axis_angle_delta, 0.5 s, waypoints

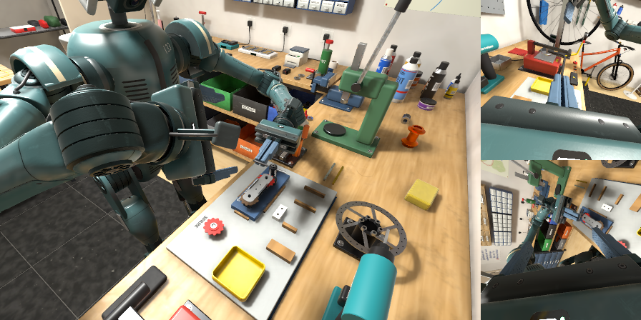R 469 -142 335, -4 88 -48, 53 -39 -75, 110. L 478 -8 198, 10 -99 -11, -99 -10 0, 3. Base. Camera 678 -404 557, -42 65 -64, 82 57 3

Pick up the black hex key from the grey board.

right position: 1.7 4.2 -7.6; rotation: -0.39 0.80 -0.45 30.8
left position: 0.0 0.0 0.0; gripper: 0.0
base: 0.0 0.0 0.0
